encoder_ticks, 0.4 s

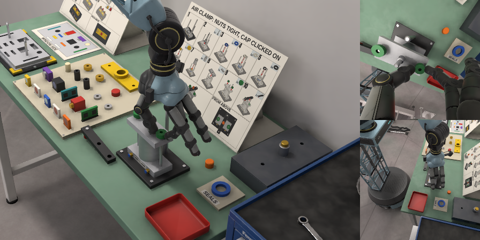R joints 23 31 -1 110 1 38 42, 624 -245 151, 0 0 -100, 41 -91 0, 21, tips 0 -24 175, 30 111 168, 0 21 177, -30 112 167. Torso joints 570. Base. Camera -7 -1116 981, 50 63 -60, 80 -60 4
2308,2405,2038,3305,2057,2483,2524,21,0,-24,175,30,111,168,0,21,177,-30,112,167,570,0,0,2048

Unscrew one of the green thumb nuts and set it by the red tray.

2343,2404,2083,3305,2019,2484,2377,6,0,-5,168,30,99,174,0,-4,166,-30,99,175,570,0,0,2048
